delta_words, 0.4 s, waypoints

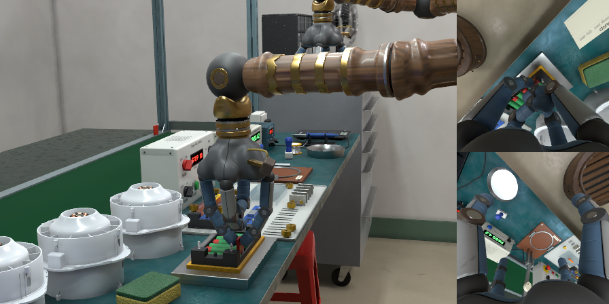R 295 151 1984, 0 100 0, -32 0 -95, 195, tips 0 -110 179, 109 0 179, 0 109 179, -109 0 179. L 9 352 1058, 3 100 -1, -28 0 -96, 0, tips 0 -15 153, 10 0 178, 0 25 112, -10 -1 179. Base. Camera 426, -1 18 98, 100 3 0

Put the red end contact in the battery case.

R right 0t500500500m500500500r500500500 L up 1 away 2t500498500i493500496m500501501r507500497 B500500500
